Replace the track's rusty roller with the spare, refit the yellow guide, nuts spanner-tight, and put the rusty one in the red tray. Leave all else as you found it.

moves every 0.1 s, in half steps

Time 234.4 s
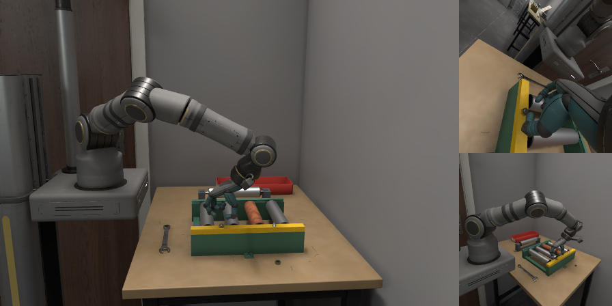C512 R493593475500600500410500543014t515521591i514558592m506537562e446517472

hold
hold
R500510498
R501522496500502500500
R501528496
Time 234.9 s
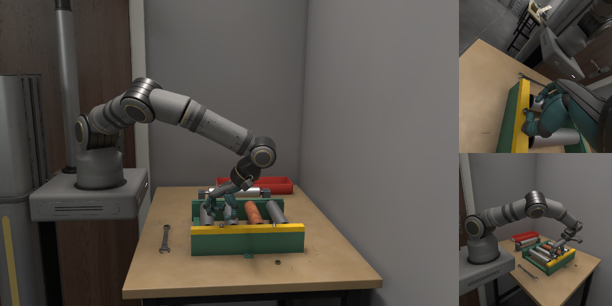C512 R493594475500600500410500543014t515521591i514558592m506537562e446517472

R500526498
R500518500500502500500
R500514500t500503500i500497500
R500508500500504500500t500505500i500495500
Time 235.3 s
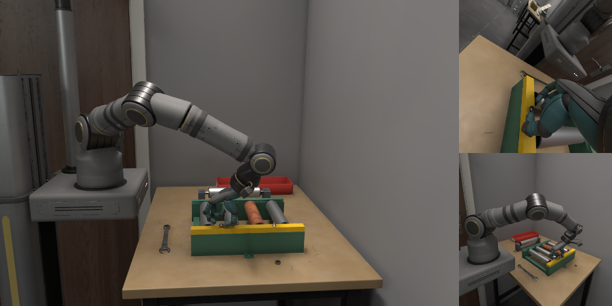C512 R493598474500600500410500544014t515521591i514558592m506537562e447519471

Ri500495500
Ri501495500
R500500500500500500500t500502500i501495500
R500500500500498500500i501495500
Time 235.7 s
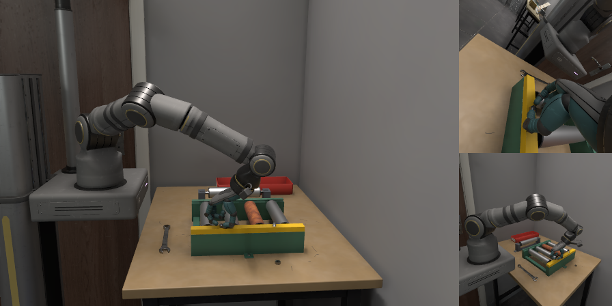C512 R493599474500600500411500546006t515525591i515552592m506537562e447520471

R500500500500496500500t499497500i500495500
R500500500500496500500i500495500
R500500500500494500500i500497500
Rt501507497i501495496m500500499
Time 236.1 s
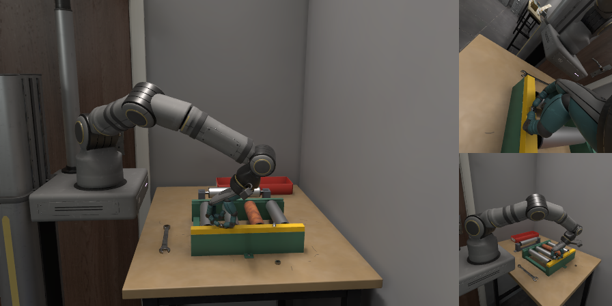C512 R493599474500600500410500544006t514523591i515548592m506537562e447520471

R502498500500492500500t502514494i503489492m500500497
R502498500500476500500t502518491i503485489
R500498500500450500500m500500497
R500500500500414500500t502517491i504483488m500500497
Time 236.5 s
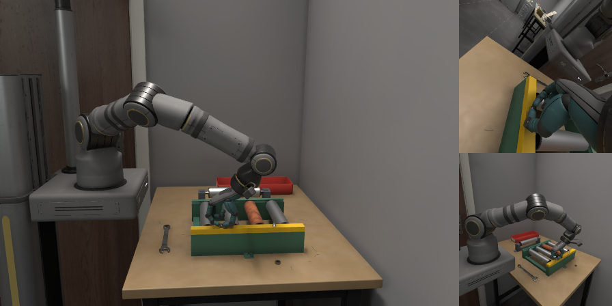C512 R493599474500600500407500537003t515526590i515548592m506537559e448519472

R498500498500384500500
R498500498500364500500m500500497
R498500498500356500500
R498500498500352500500
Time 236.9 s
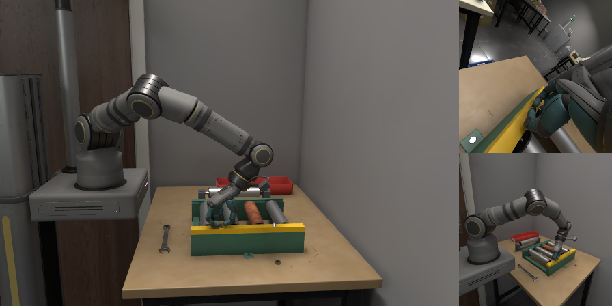C512 R493599474501600500406501467003t515527590i515548592m506537556e448514476

R498500498500352502500m500500498
R498500498500350502500e453438506
R498500498500352502500
R498500498500350502500m500501499
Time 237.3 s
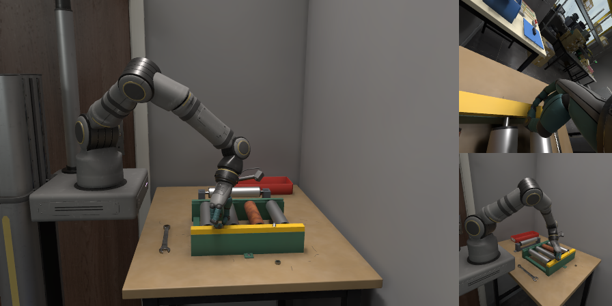C512 R493599473501600500460500409003t515526591i515547592m506537554e442504478

R498500498500352500500e423438500
R500500498500350500500
R500500498500352500500e414450497
R500500500500350502500
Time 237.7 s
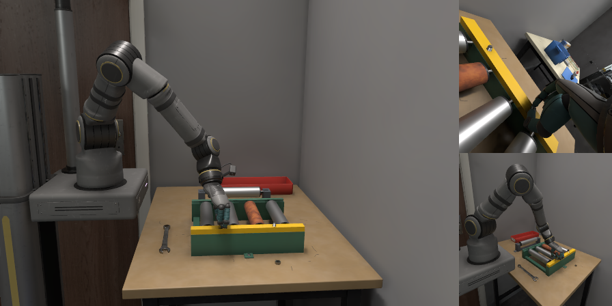C512 R493598473501600500530500404004t515526591i515547592m506538553e430494478

R500500500500352502500e419474487
R498500500500350502500
R498500500500352500500
R498500500500350500500
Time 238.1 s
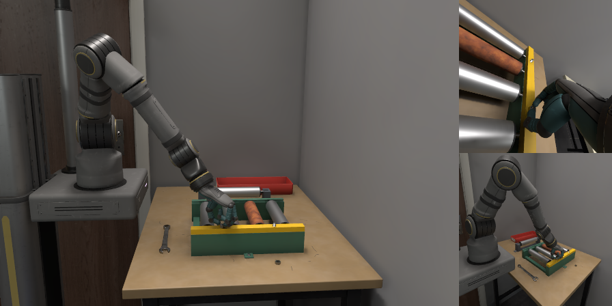C512 R494598473500600500594500466004t515526591i515547592m506538553e418491476

R498500500500352500500
R498500500500352500500
R498500500500352500500
R496500499500352500500e545556462
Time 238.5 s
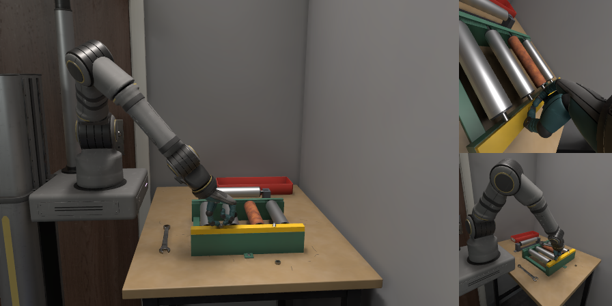C512 R494598474500600500593500536004t515526591i515547592m506538553e417497469

R496500499500350500500
R496500499500352500500
R496500499500352502500
R496500497498352502500
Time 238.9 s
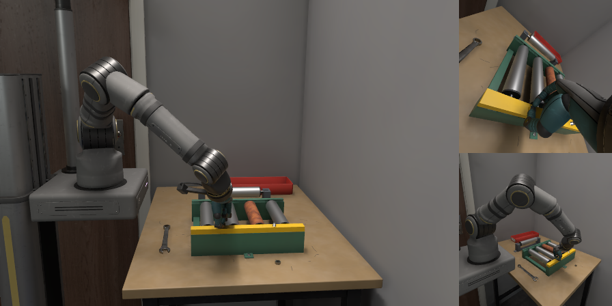C512 R494598474501600500536499593003t515526591i515547592m506538553e427507465

R496500497498352502500
R496500497500352500500
R498500498500362500500t500513493i503487491
R498500498500400500500t500505498i501495498
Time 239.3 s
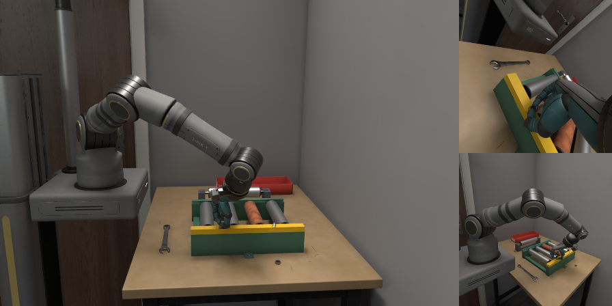C512 R493598475500600500448500586003t515526591i515547592m506538553e441516467

Rt500499500i500501500
R500502498500482500500t500498500
R500502498500502500500t501497500i500502500
R502500500500524500500t501497500i500503500
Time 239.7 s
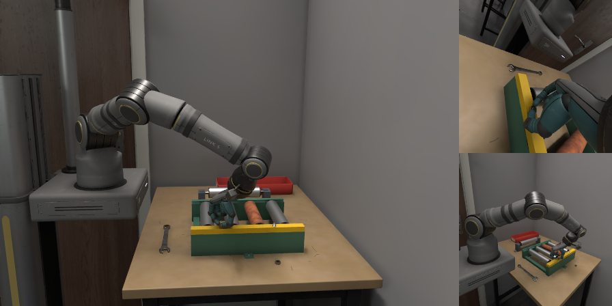C512 R493598474500600500430500571006t515525591i515549592m506538553e444518469

R502500500500550500500t500494500i499507499m500500501
R502500500500586500500t499494501i499511499m500499505
R502500498500616500500t499497500i499508499m500500505
R502498498502636500500t499500500i499503500m500500505
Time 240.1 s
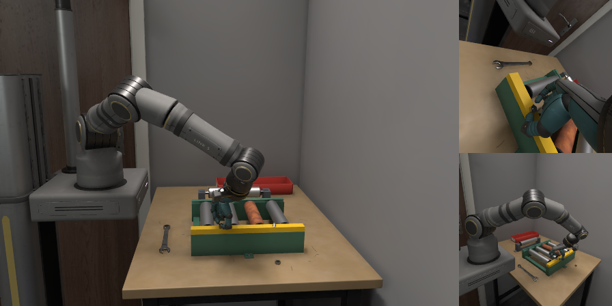C512 R493599474500600499461501592016t515519591i514558592m506537557e439515467

R502498498502646500500m500500505
R502498498502650500500i500499500
R501498496500652500500
R501498496500652498500
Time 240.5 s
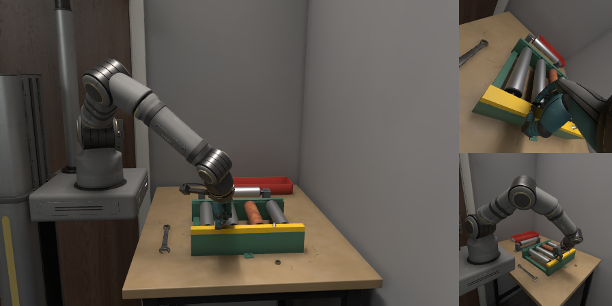C512 R494598474500600500540500592015t514520591i514558592m506537561e426505465

R499500496500650498500
R497500496500650498500m499500501
R497500496500648500500
R495500495500650500500
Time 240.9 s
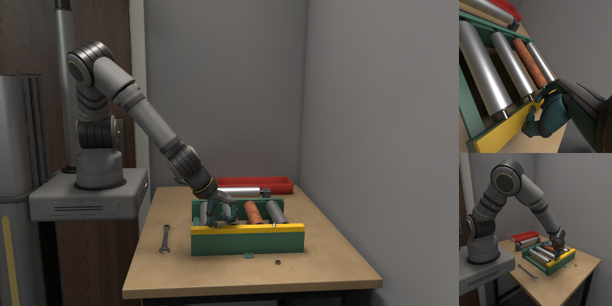C512 R494598474500600500595500533014t514520591i514558592m505537562e416495471

R495500495500648500500
R495502495500650500500
R497500496498648500500e554490535
R496500497498648502500
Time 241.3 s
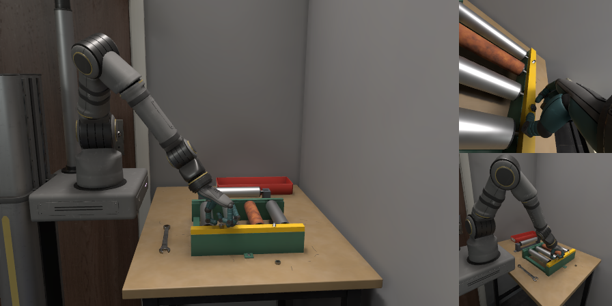C512 R493598473501600501588500453014t514520591i514558592m505537562e419491476

R496498499498648502500e579522516
R496500501500650502500
R497500504500650502500
R499500506500650502500e587560499
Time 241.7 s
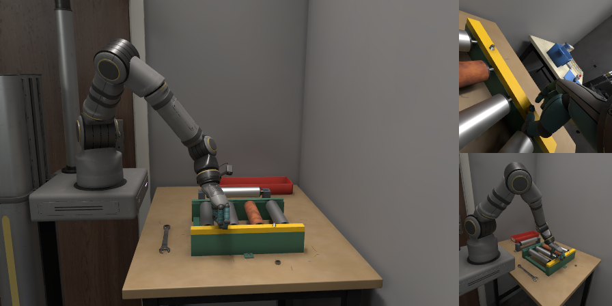C512 R492598473501600501525500403014t514520591i514558592m505537562e431495478

R499500506500648502500
R501500506500648502500
R499502504500648502500
R501500506500648502500e554572491
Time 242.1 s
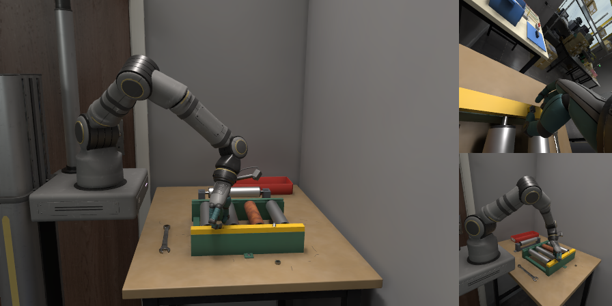C512 R492598473501600500446501416014t514520591i514558592m505537562e443505478

R501500504500650502500
R501500504500648502500
R502500502500648500500
R502500502500648500500
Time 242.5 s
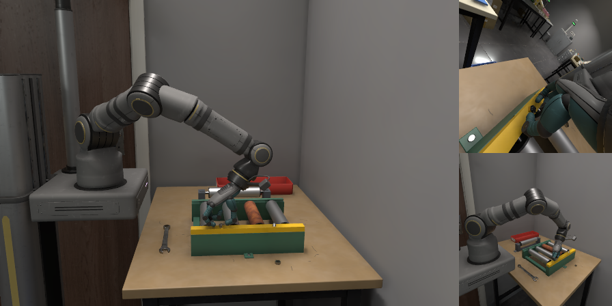C512 R492598474500600500402500482014t514520591i514558592m505537562e449515476

R504500501502642500500
R504500501502604500500
hold
hold
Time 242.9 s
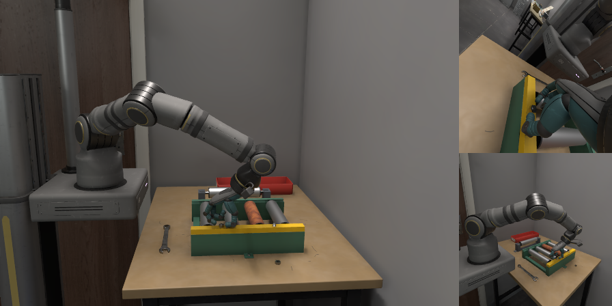C512 R493598474500600500410500544014t514520591i514558592m505537562e447519472

R500498500500506500500
hold
hold
R500500500500546500500e472518466
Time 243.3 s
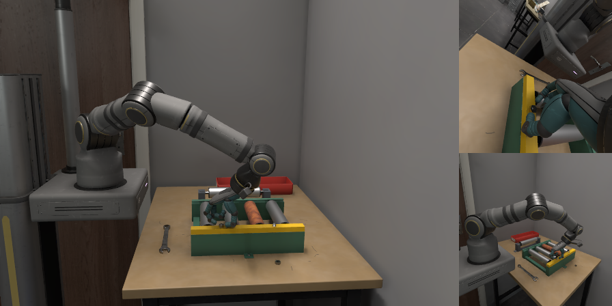C512 R493598474500600500412500547014t514520591i514558592m505537562e447519471

R502500500500584500500e449532441
R500500498500584500500
R500498498502554500500
hold
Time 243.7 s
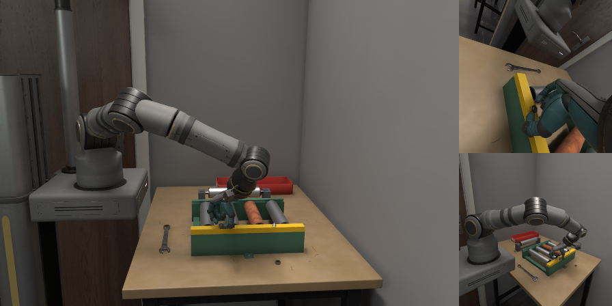C512 R493598474500600500436500576014t514520591i514558592m505537562e440523464

hold
hold
hold
Rt500505500i500495500e499508496
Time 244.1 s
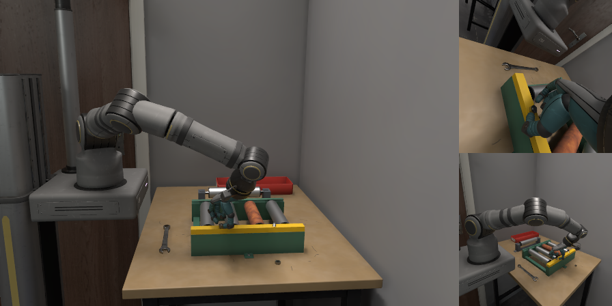C512 R493598474500600500438500578014t514520591i514558592m505537562e440523463

R502498502
R502498500500498500500i501495500e497516492
R502500500500496500500i501495500e497514494
R500500500500496500500t500502500i500495500e499512494
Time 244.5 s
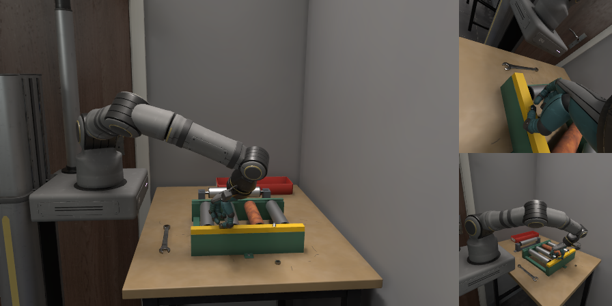C512 R493598474500600500437500578006t514525591i515552592m505537562e439525463

R500500500498496500500i500495500e498504498
R500498500500496500500t500502500i500495500
R500500500500496500500t501503500i501495500
R500500500500496500500t500501499i500500499
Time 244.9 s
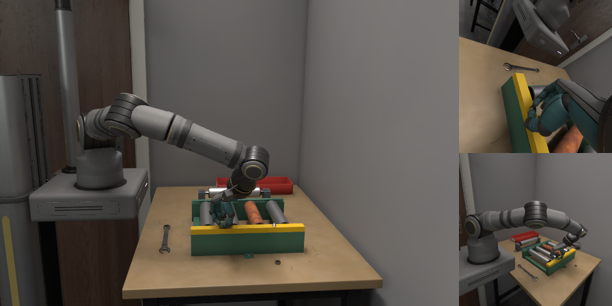C512 R493598474500600500435500576003t515527591i515549593m505537562e439525462

R500500500500492500500t501502498i501496497m500500499
R500500500500474500500m500500498
R500500500500450500500t501503498i501494498
R498500500500412500500t500504498m500500498
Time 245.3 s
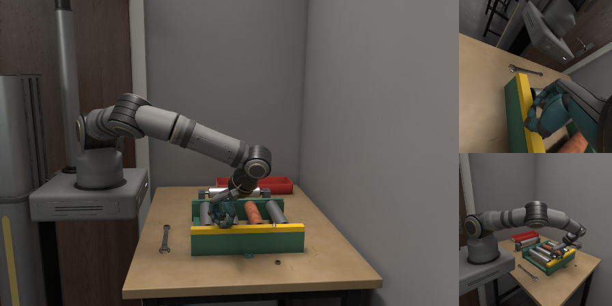C512 R493598474500600500424500565003t515527590i516548592m505537561e441526463

R498500500498378500500t500505498i501494498
R498500498498354500500t500506498i501494497m500500498
R498500498498344502500t500507497i501493497
R498500498500342502500
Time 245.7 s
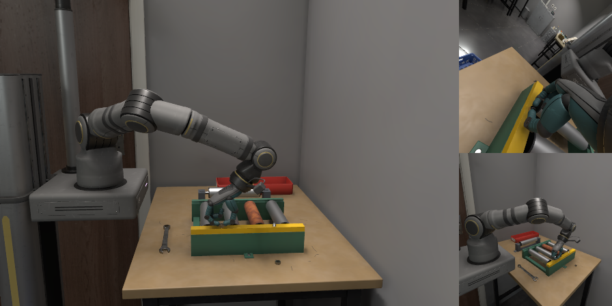C512 R493598474501600500400501504003t515526590i516548592m505537559e446523469

R500500498500340502500t500508496i501492496m500500499
R500500498500340502500t501509496m500500499
R500500498500340502500
R500500498500340502500t501510496i502491495m500500499e442434494
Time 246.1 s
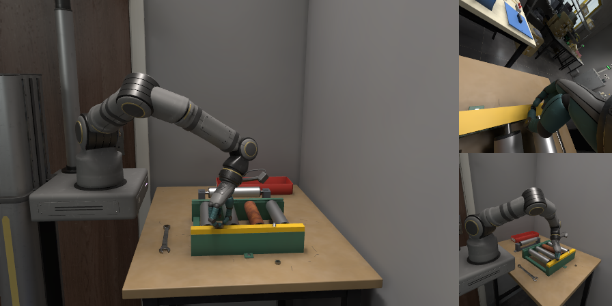C512 R493598473501600500433500426003t515526590i515547592m505537558e443514471

R500500498500340502500t501511495i502490494m500500498
R500500498500340500500e413438485
R500500498500340500500t501512494i502489494
R500500500500340500500e391450482
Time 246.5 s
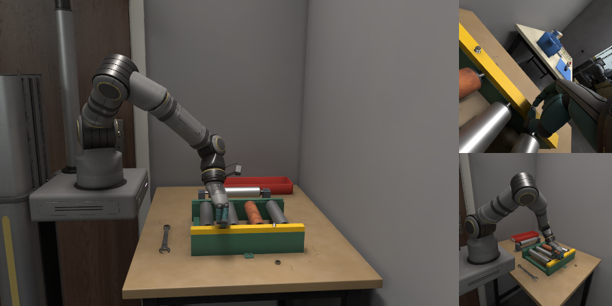C512 R493598473501600500526500403003t515526591i515547592m505537556e431504469

R500502500500342502500t501514493i502488493
R498502500500342502500e395470488
R498502500500340502500t501515492i502488492m500500499
R498504502500340500500t502515492i502487492
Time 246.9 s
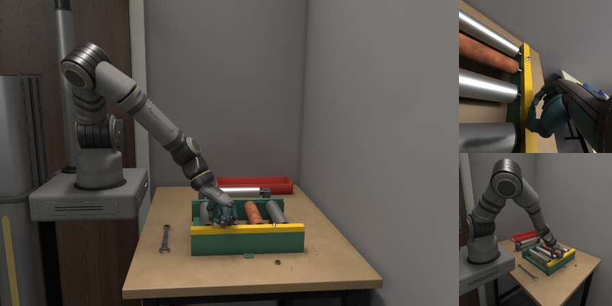C512 R494598473499600500591501458003t514527590i517547592m505537555e415498468

R500504502500340498500
R502500500501342496500t502516492i502485491m500501499
R502500500500342498500
R500500500500342500500i503484490m500501499
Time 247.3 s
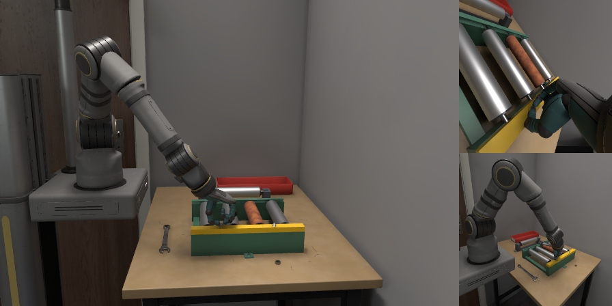C512 R494598474502600500590499543004t515526591i515547592m505538554e420492475

R498502500500340502500t502518490
R498502498499340504500i504484488m500500499
R498502498497340504500
R498502498498342502500
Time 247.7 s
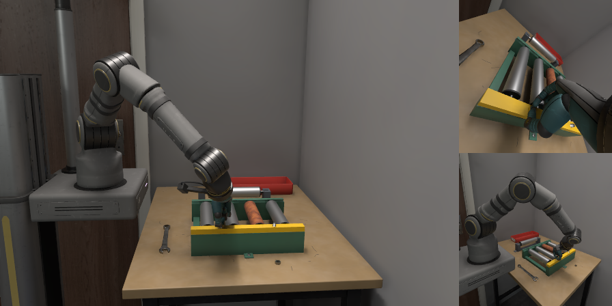C512 R493598474501600500523500597004t514526591i515547592m505538553e431501471

R498502498498342502500
R498502498500342502500
R498502498500350502500t502514493i503487492
R500502498500392502500t501505498i501495498
